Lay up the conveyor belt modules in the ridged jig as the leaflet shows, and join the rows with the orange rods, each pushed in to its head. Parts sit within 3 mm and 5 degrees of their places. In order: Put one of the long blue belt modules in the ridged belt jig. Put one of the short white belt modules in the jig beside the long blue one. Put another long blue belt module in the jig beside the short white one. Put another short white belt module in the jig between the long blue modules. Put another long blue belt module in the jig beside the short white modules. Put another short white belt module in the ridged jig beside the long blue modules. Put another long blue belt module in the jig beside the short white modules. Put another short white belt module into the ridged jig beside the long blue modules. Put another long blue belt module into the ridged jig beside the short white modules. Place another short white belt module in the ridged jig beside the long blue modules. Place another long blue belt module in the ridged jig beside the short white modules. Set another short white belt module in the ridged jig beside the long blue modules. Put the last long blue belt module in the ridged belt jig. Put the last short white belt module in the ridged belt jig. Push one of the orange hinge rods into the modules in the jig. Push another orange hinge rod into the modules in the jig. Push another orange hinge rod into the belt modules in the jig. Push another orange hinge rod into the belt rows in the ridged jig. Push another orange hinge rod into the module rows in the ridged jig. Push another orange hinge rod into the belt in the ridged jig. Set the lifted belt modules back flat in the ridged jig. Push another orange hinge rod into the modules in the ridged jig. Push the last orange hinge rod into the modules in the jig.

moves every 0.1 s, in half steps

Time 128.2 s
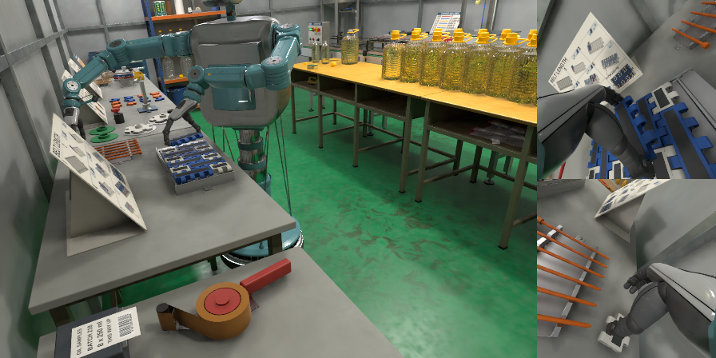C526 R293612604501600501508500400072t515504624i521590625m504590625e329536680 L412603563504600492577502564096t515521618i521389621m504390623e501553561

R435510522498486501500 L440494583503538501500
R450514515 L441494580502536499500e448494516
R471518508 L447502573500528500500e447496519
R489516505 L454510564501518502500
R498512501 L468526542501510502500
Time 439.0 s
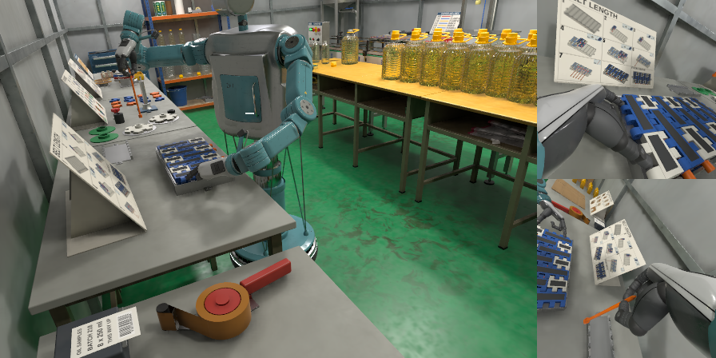C526 R364552598495600493473492404000t518535606i519553607m507545562e349544681 L440617510465553577591500541072t515512623i515394623m506457574e517584541

L498504505
L498506505
L496506506
hold
L500500500
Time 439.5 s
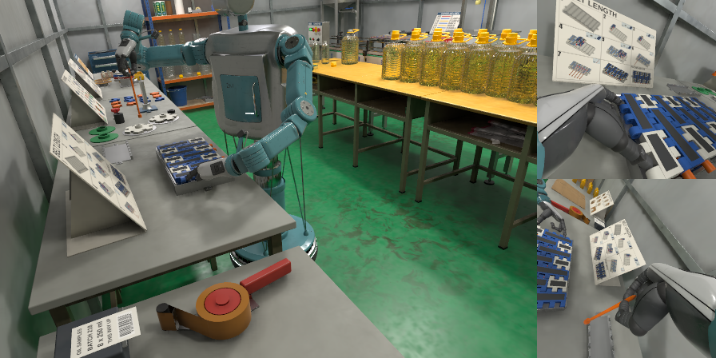C526 R364552598495600493473492404000t518536606i519553608m507545562e349544681 L440617511465553577591500541073t515513623i516394623m506457574e517584541

hold
hold
Lt501498500
hold
Lt500498501
Li500502500
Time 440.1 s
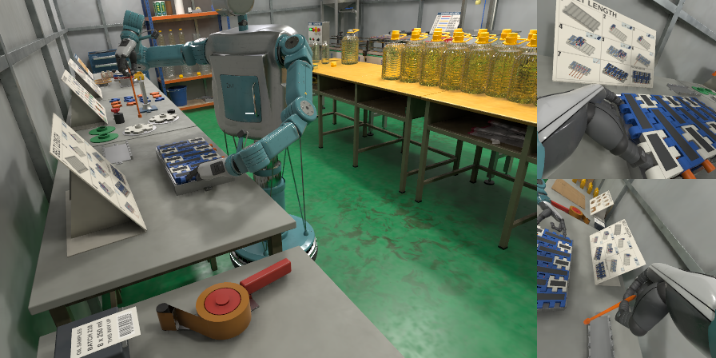C526 R364552598495600493473492404000t518536606i519553608m507545562e349544681 L440617511465553577591500541073t515513623i516394623m506457574e517584541

Li500503501
Li500504501
Li499505501
Lt500492502i499512503
Lt500485504i500515504m500500498
Lt500478505i500521504m500500497
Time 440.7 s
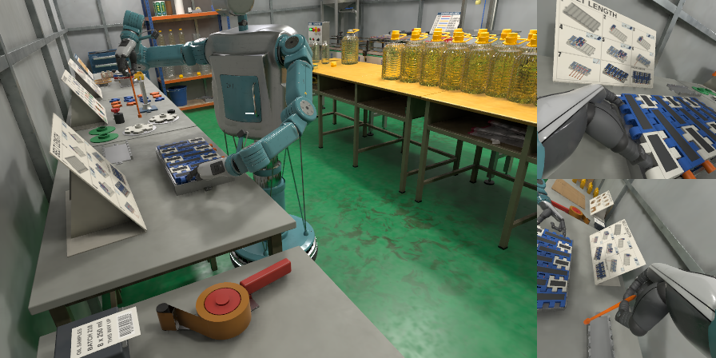C526 R364552598495600493473492404000t518536606i519553608m507545562e349544681 L440617510465553577591500541070t515512623i515397624m506457574e517584541

Lt501475504i501524503m500500497
Lm500500497
Lt501476504m500500497
Lm500500497
Lm500500497
Lm500500497
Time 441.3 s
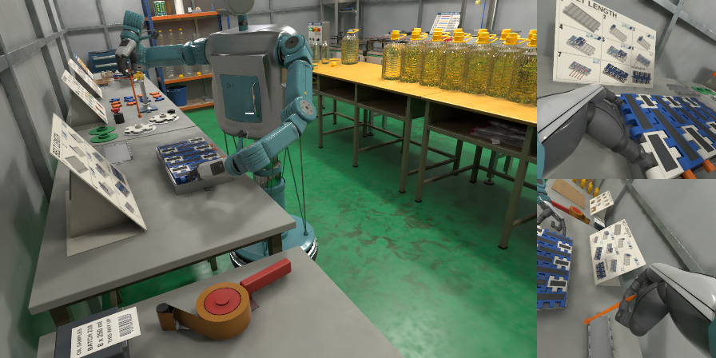C526 R364552598495600493473492404000t518536606i519553608m507545562e349544681 L440617510466553577591500541069t515511623i515398624m506456568e517584541

Lm500500497
Lm500500497
Lt501476504m500500497
Lm500499498
Lm500499498
Lm500499499
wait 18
Li500523503
hold
hold
hold
hold
hold
hold
hold
hold
hold
hold
hold
hold
hold
hold
hold
hold
hold
Lt501475504
hold
hold
hold
hold
hold
hold
hold
hold
hold
hold
hold
hold
hold
L499500503497498499500
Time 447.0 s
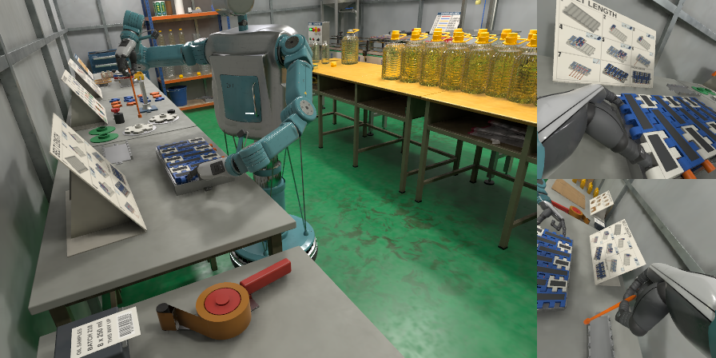C526 R364552598495600493473492404000t518536606i519553608m507545562e349544681 L440617510466554577591500541069t515511623i515398624m506455563e517584541

L499496503494498496500
L500494504489500494500
L498490505484500494500t501475504
L496488506479498492500
L496484506476498489500
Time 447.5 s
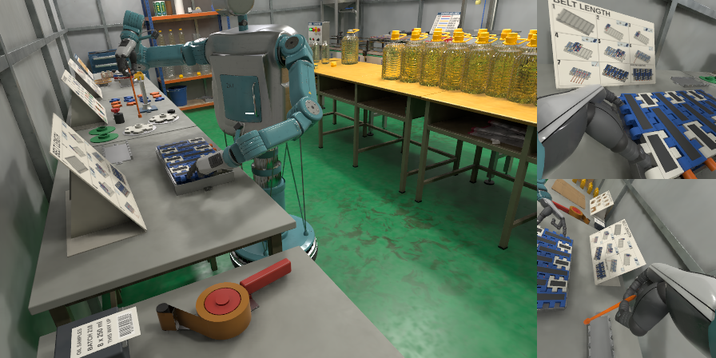C526 R364552598495600493473492404000t518536606i519553608m507545562e349544681 L440615511469566569591499541069t514511623i514398624m506455563e522585541

L497482508473500488500
L495480509471500489500
L496482511470500487500
L496482511470500487500t502475504
L494484511470500487500
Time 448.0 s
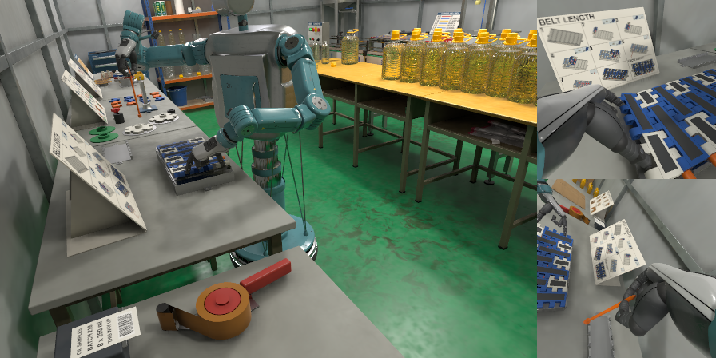C526 R364552598495600493473492404000t518536606i519553608m507545562e349544681 L439612512478584550591499541069t514511623i514398624m506455563e528582540

L494484511470500487500i501522503
L493484514471500489500
L493486514471500489500
L493486514470500487500
L491488515470500487500
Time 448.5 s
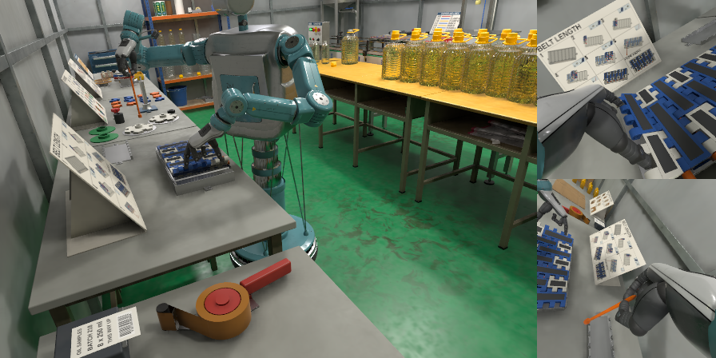C526 R364552598495600493473492404000t518536606i519553608m507545562e349544681 L438608515490597522591499541069t514511623i515398624m506455563e530579538

L492490517473500488500
L494492516475500487500
L493494514476500489500
L494496511479500492500t503475504
L496498511484500494500
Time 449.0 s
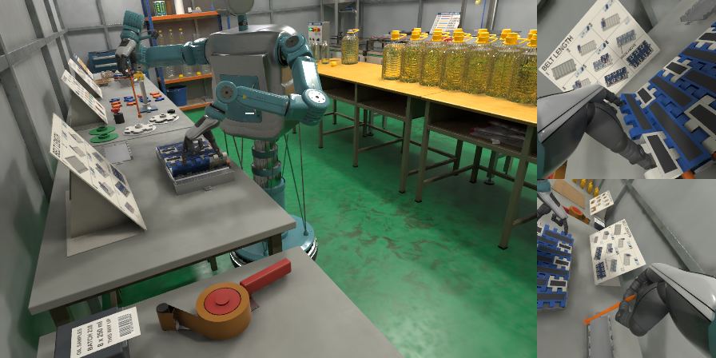C526 R364552598495600493473492404000t518536606i519553608m507545562e349544681 L437606517500600501591500541069t514511623i515398624m506455563e528578537

L497498508489500496500
L497500503495500498500
Lt502475504
hold
hold
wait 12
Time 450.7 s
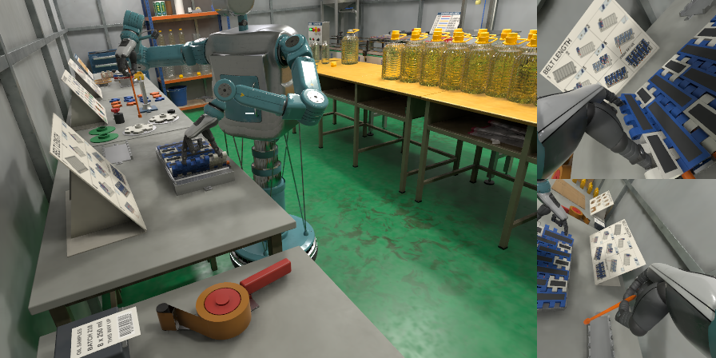C526 R364552598495600493473492404000t518536606i519553608m507545562e349544681 L436605518502600497591499541069t514511623i515398624m506455563e527577537

L499500503495500498500
L499498507487500495500
L495498513481500491500
L493498514476500491500
L492498517473500488500
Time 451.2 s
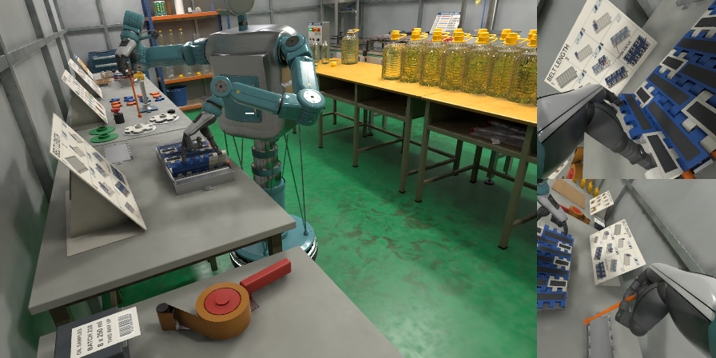C526 R364552598495600493473492404000t518536606i519553608m507545562e349544681 L436605519508599485591499541069t514511623i515398624m506455563e524577537

L493500518470500487500
L491500519470500487500
L491502519470500487500
L492502517473500488500t503475504
L493504514478500490500
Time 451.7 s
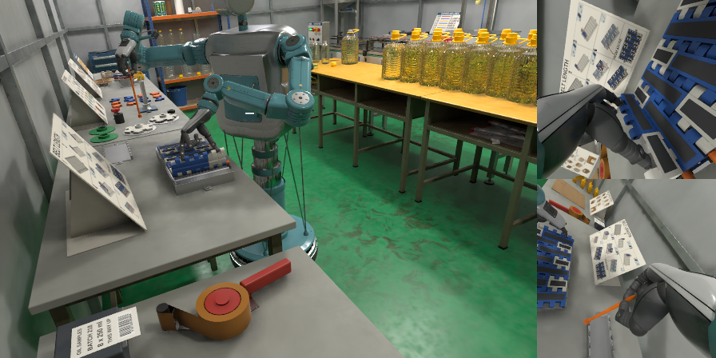C526 R364552598495600493473492404000t518536606i519553608m507545562e349544681 L434604523519589459591499542069t514511623i515398624m506455563e516577537

L494504511481500491500
L496504511482500493500e482496499
L498504510484502494500
L497504508487500495500
L498504505489500496500
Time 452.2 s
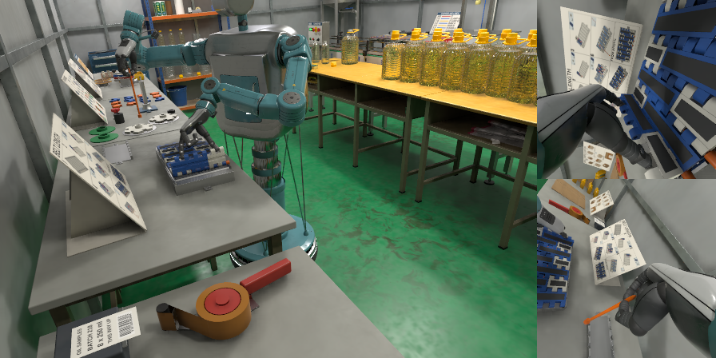C526 R364552598495600493473492404000t518536606i519553608m507545562e349544681 L433604526525580446591500542069t515511623i515398624m506455563e511577538

L499504503492500497500
hold
Lt502475504
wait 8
Lt501474504
hold
hold
hold
hold
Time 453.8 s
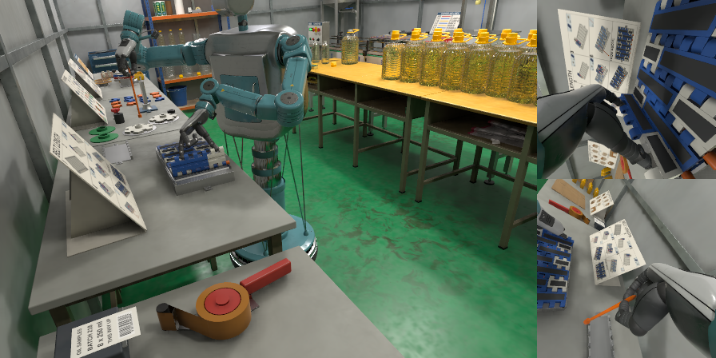C526 R364552598495600493473492404000t518536606i519553608m507545562e349544681 L433604526526578443591500542069t514511623i515398624m506455563e510577538

Lt502480504i501517503
Lt500492502i500506502
Lt500501500i500499500
L500502500
Lt501502499i500499500
Lt501502500
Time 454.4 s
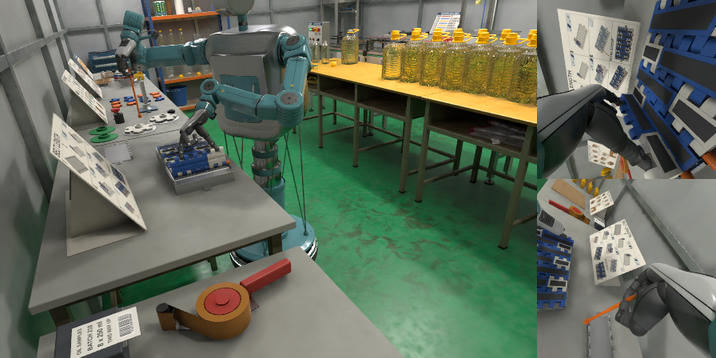C526 R364552598495600493473492404000t518536606i519553608m507545562e349544681 L433604526526578443591500542073t514513623i515395624m506455563e510577538

Li500496499m500500501
Li501498499m500501505
Lt501499500i501500500m500502507
Lm500502508
Lt502499501m500500506
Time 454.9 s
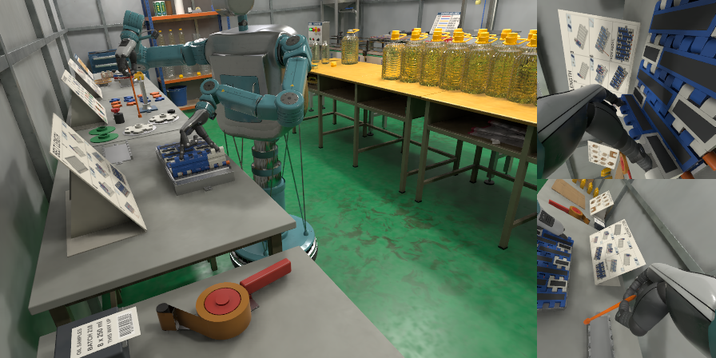C526 R364552598495600493473492404000t518536606i519553608m507545562e349544681 L433604526526578443591500541072t514513622i516395624m506457570e510577538

Lm500499504
Lt502498501
Lm500500502
L498498501t502498501m500500501
L497494503499500498500
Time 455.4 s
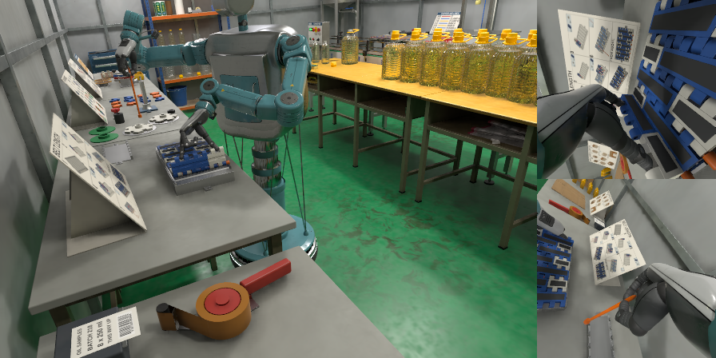C526 R364552598495600493473492404000t518536606i519553608m507545562e349544681 L433604526526578443591500542072t515513623i516395624m506457574e510577538

L496488506t502498501
L494484511i499498499
L494484511t500498500i499498499
L494484511t499500500
L495488509i500498499
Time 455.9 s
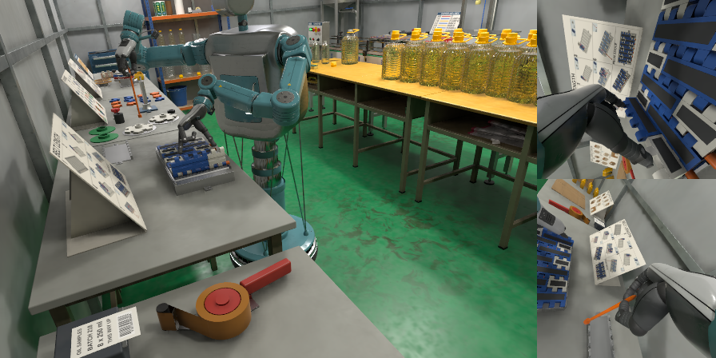C526 R364552598495600493473492404000t518536606i519553608m507545562e349544681 L432600529527578443591499541070t516511623i515396624m506457574e507576538

L497490508
Lt499501500
hold
Li500496499
hold
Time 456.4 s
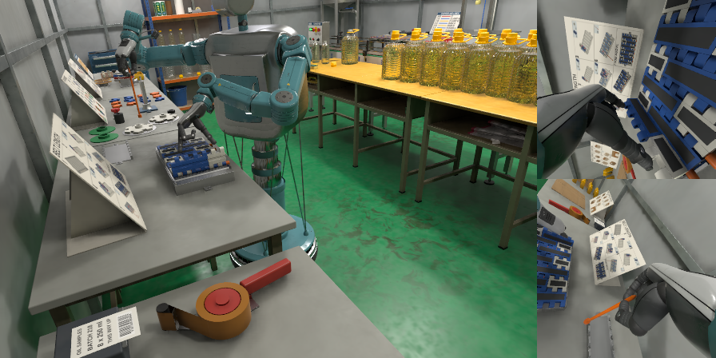C526 R364552598495600493473492404000t518536606i519553608m507545562e349544681 L431599530527578443591499542071t515512623i515396624m506457574e505576538

hold
L500494500
L500484500
L500480500
L500480500
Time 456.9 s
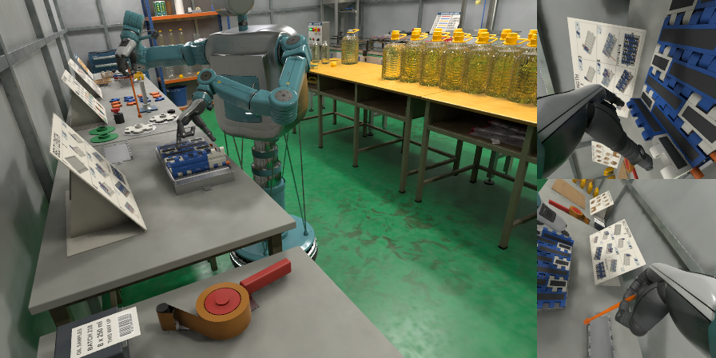C526 R364552598495600493473492404000t518536606i519553608m507545562e349544681 L431597530527578443591499541072t515512623i515394624m506457574e505575538

L500482500
L500486500
hold
hold
hold
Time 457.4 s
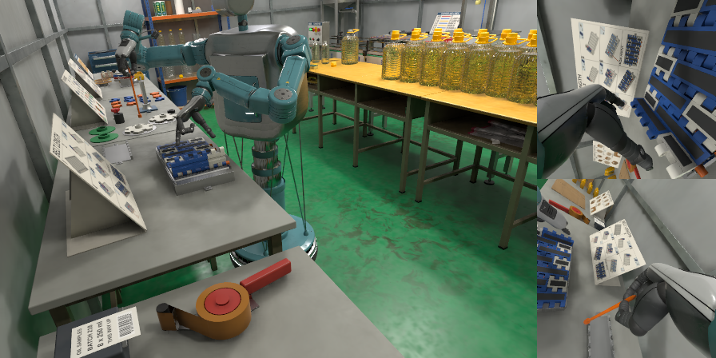C526 R364552598495600493473492404000t518536606i519553608m507545562e349544681 L431594530527578443591499541072t515512623i515394624m506457574e504574537

Le501482493
Le504452479
Le503430472
Le502422475
Le498416479
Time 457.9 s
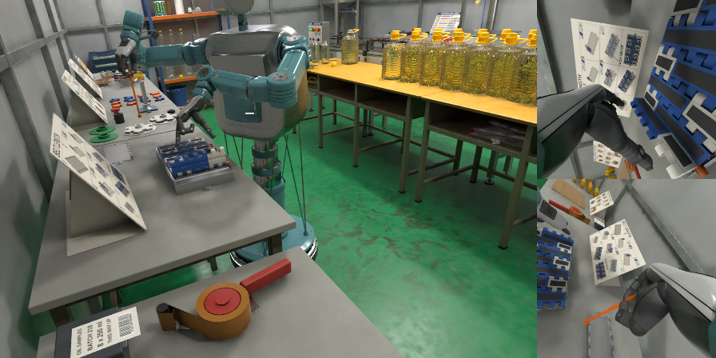C526 R364552598495600493473492404000t518536606i519553608m507545562e349544681 L431594530527577443591499541072t515512623i515394624m506457574e505561533

Le495416485
L500500500e494420492
Le490416498
Le485412505
Le481412511
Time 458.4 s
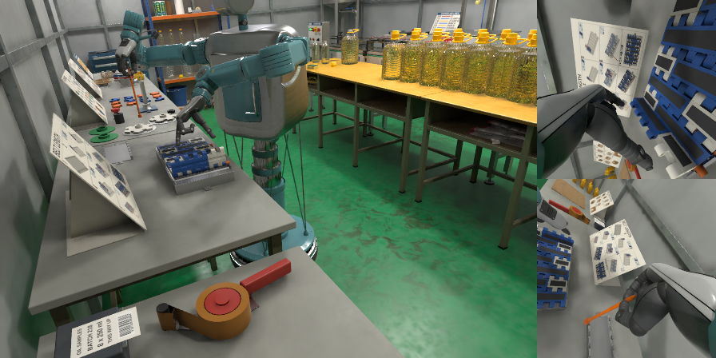C526 R364552598495600493473492404000t518536606i519553608m507545562e349544681 L431594530527577443591499542072t515512623i515394624m506457574e502538531

Le482416514
Le475416524
Le474416531
Le474420535
hold
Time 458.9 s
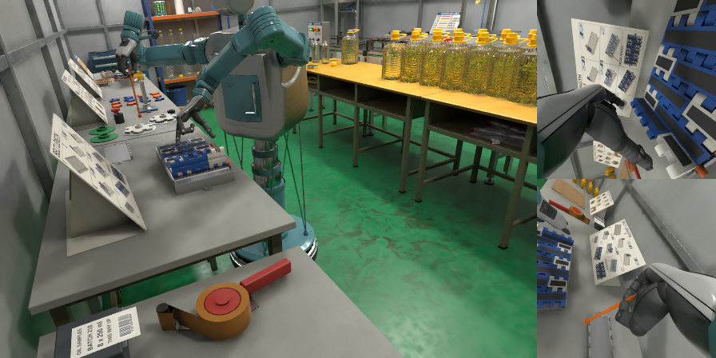C526 R364552598495600493473492404000t518536606i519553608m507545562e349544681 L431594530527577443591500541072t515512623i515394624m506457574e495516538

Le495484509
hold
hold
L500500500
hold
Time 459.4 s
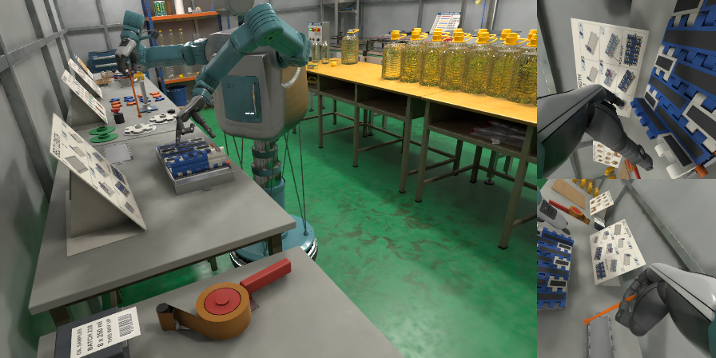C526 R364552598495600493473492404000t518536606i519553608m507545562e349544681 L431594529527578443591499541072t515512623i515394624m506457574e495514539

Li502500500m500500508
Li504500500m499491529
Li505500500m498463546
Li504500500m498440541
Lm499454523
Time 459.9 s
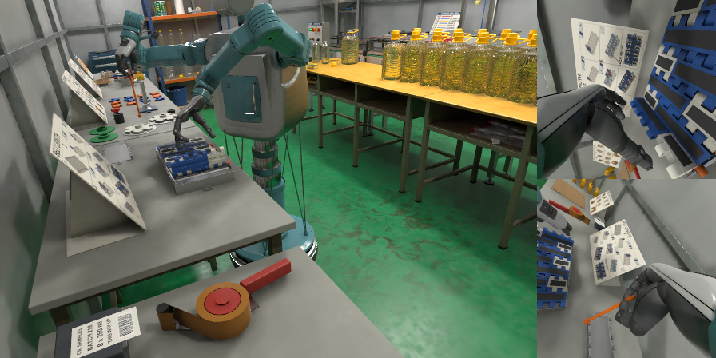C526 R364552598495600493473492404000t518536606i519553608m507545562e349544681 L431594529527578443591499541093t515512623i520395624m504414625e495514539

Lm500469504
Lm500488499
Lm500492499
hold
hold
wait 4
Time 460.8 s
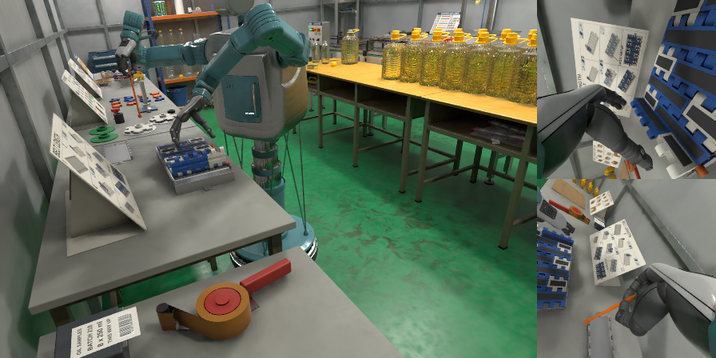C526 R364552598495600493473492404000t518536606i519553608m507545562e349544681 L431594529527578443591499541096t515512623i521395624m504394625e495514539

L498498496506486504500t500493501i500507501m500503500
L499496492510472509500t500487501i500513501m500509500
L500496491511466510500t500484501i500516501m500512500
L499496494511466510500t500487500i500514500m500512500
L499496494511466510500t500487500i500514500m500512500e490506502
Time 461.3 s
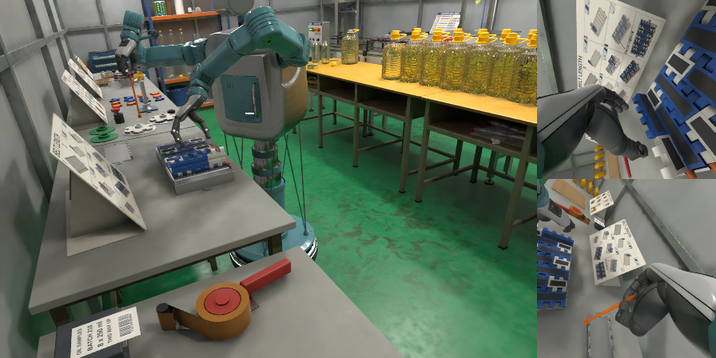C526 R364552598495600493473492404000t518536606i519553608m507545562e349544681 L431593528533584456579501561073t515497624i521411625m504405625e494516538

L499496494509466511500t500486500i500513500m500512500
L499496494507468512500t500486500i500512500m500512500
L501498493507468512500t500495500i500505500m500512500
L501498493507466512500t500497500i500504500m500511500
L501498493506466513500t500498500m500505500e496506500
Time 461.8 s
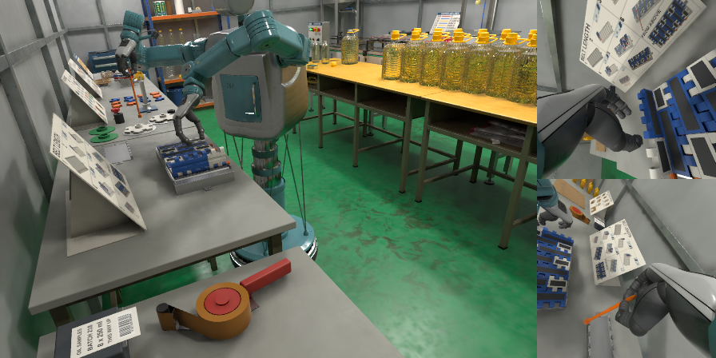C526 R364552598495600493473492404000t518536606i519553608m507545562e349544681 L432593527534591474556503583043t515483624i521426625m504423625e492518538

L501496493506468513500m500503500
L501498493504468514500
L501498493504466514500t501493499i500505499m500504499
L502500495502466514500t500498500i500501500m500501500
L502498495500468515500t500492499i500504500m500503500e496502502
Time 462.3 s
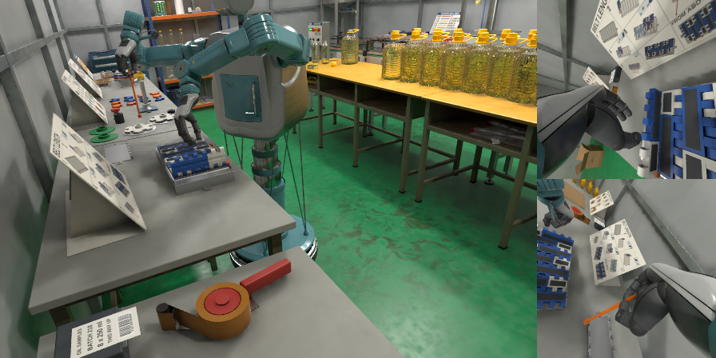C526 R364552598495600493473492404000t518536606i519553608m507545562e349544681 L432592526528595487528505596033t516477624i521430625m504428625e491520538

L502500495500468515500t500502501i500497501m500499501
L501500493500466515500m500499500
L502502495500466515500
L503502497497466514500t500502500
L503504497497466514500
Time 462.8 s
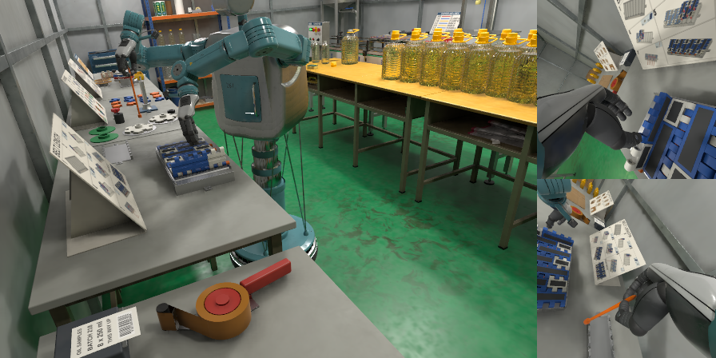C526 R364552598495600493473492404000t518536606i519553608m507545562e349544681 L432593525517598494496507600037t515479625i521427625m504427625e490522538

L502504499496468515500e493502503
L502504499495468513500
L502504499493466514500
L502508499494468511500
L502510499495476509500
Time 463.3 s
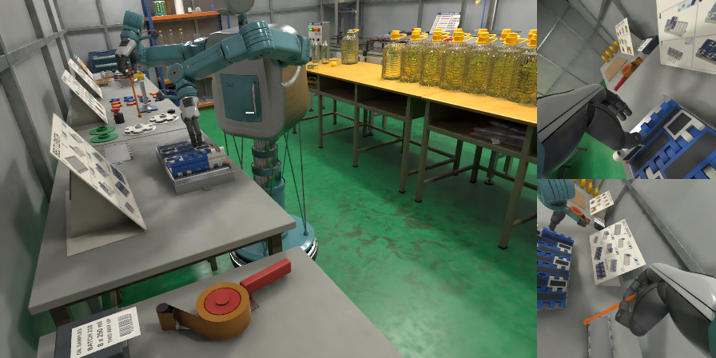C526 R364552598495600493473492404000t518536606i519553608m507545562e349544681 L432594524506600493465509593037t515479625i521427626m504427625e488525539

L500514500498486505500
L500514500
L500510500
hold
hold
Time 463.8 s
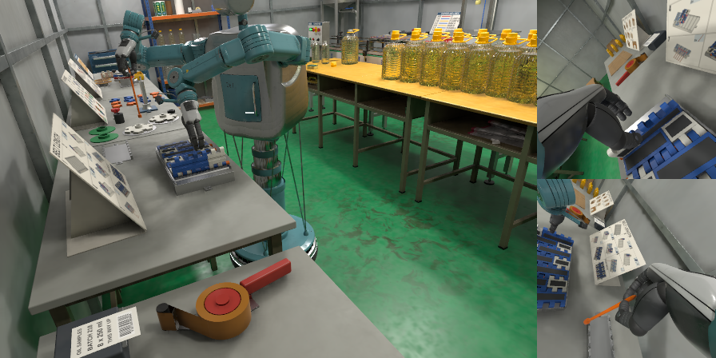C526 R364552598495600493473492404000t518536606i519553608m507545562e349544681 L432597524504600492459509591037t515479625i521427626m504427625e487527539

hold
L500508500
L501516497
L501524497
L501528497498500501500
L501530497
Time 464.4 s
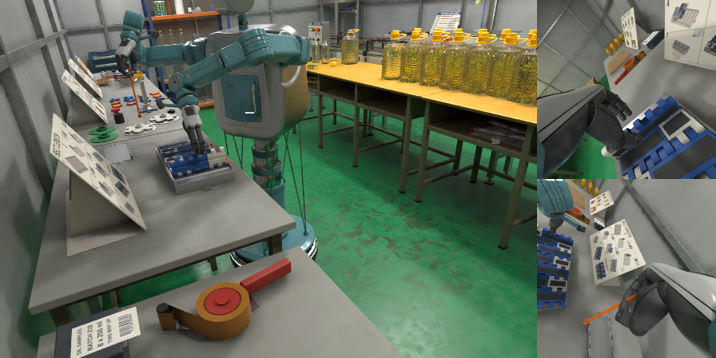C526 R364552598495600493473492404000t518536606i519553608m507545562e349544681 L432601524504600492459509591037t515479625i521427626m504427625e486530538

L501530497
L501528497
L499524498
L499518498e496502502
L501510497
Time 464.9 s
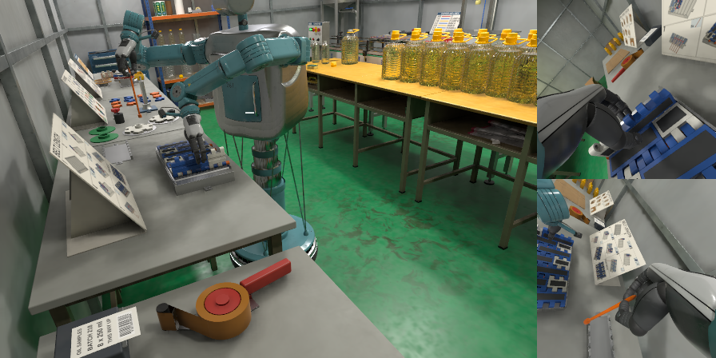C526 R364552598495600493473492404000t518536606i519553608m507545562e349544681 L432608523503600491459509591037t515479625i521427626m504427625e485533538

hold
hold
hold
hold
L500502500t500496500i500503500m500502500
Lt500494500i500505500m500505500
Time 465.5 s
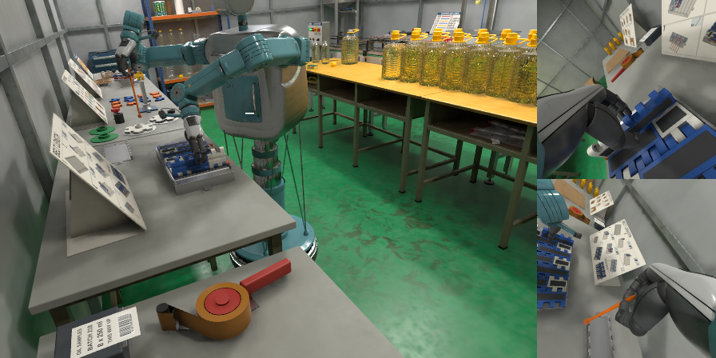C526 R364552598495600493473492404000t518536606i519553608m507545562e349544681 L432609523503600491459509591034t515477625i521428626m504428625e485533538

Li500506500
Lt500495500i500506500m500505500
Lt500495500i500506500m500505500
Li500506500m500505500
Lt500496500i500506500m500505500
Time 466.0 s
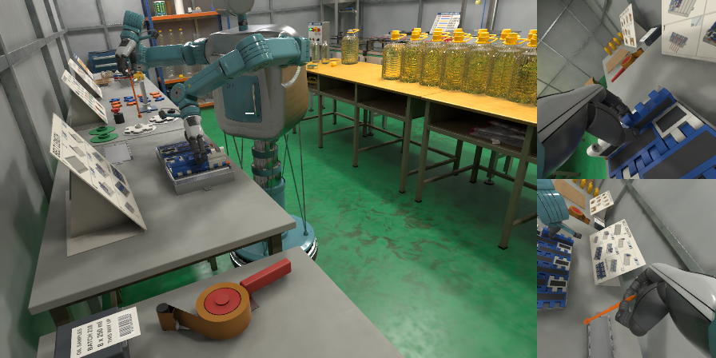C526 R364552598495600493473492404000t518536606i519553608m507545562e349544681 L432609523503600491459509591018t516470625i521438626m504436625e485533538

Lt500496500i501506500m500505500
Lt500495500i500506500m500505500
Lt500500499i500501499m500505500
Lt500497499i500503499m499500500
Lt501485495i500511496m500503498
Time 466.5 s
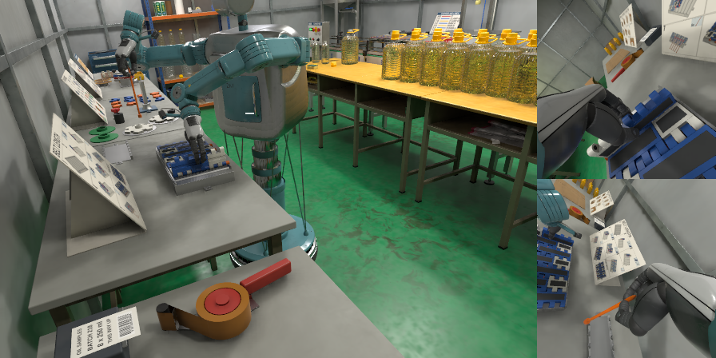C526 R364552598495600493473492404000t518536606i519553608m507545562e349544681 L432609523503600491459509591014t515469625i521441626m504440626e485533538

Lt502472490i499518493m500507496
Lt504465485i498524490m501511495
hold
Li498523489
hold
hold
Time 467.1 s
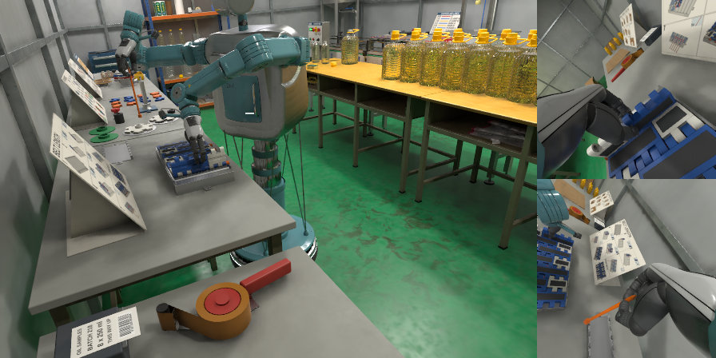C526 R364552598495600493473492404000t518536606i519553608m507545562e349544681 L432609523503600491459509591011t516467624i522442626m504441625e485533538

hold
L500498500
L500494500
L500490500503500501500
L500488500
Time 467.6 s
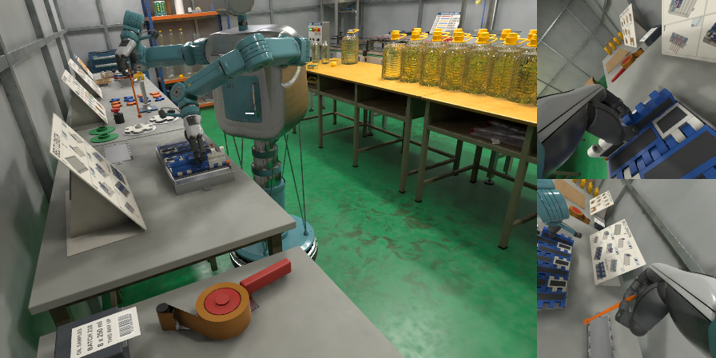C526 R364552598495600493473492404000t518536606i519553608m507545562e349544681 L432608523503600492459509591011t515467624i521442626m504441625e486533538

L500486500503500501500
L500484500505500502500
L498480501505500502500
L499478503505500502500
L498478505505500502500
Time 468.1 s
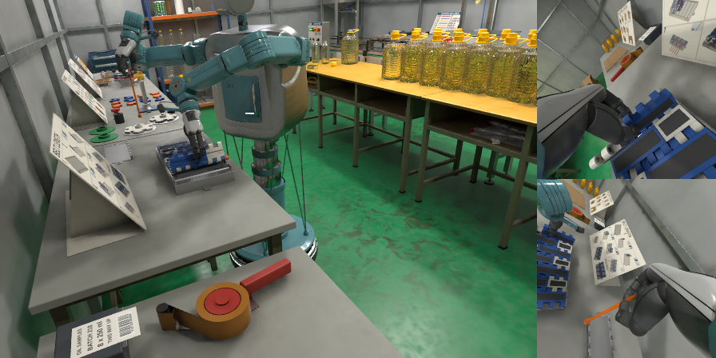C526 R364552598495600493473492404000t518536606i519553608m507545562e349544681 L432604524502600496459504591011t515467625i521442626m504441625e488531537

L498480505505500502500
L497482508505500502500
L496482511503500503500
L494482511
L495484513
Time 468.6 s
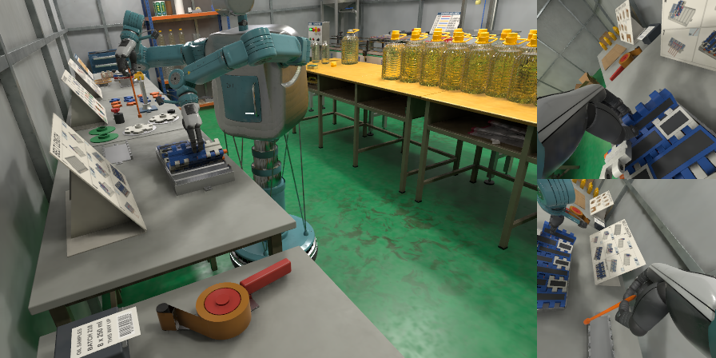C526 R364552598495600493473492404000t518536606i519553608m507545562e349544681 L431600526500600500459500591011t515467625i521442626m504441625e489528537

L493486514502500499500
L492488517
L492490517
L494492516
L495492513
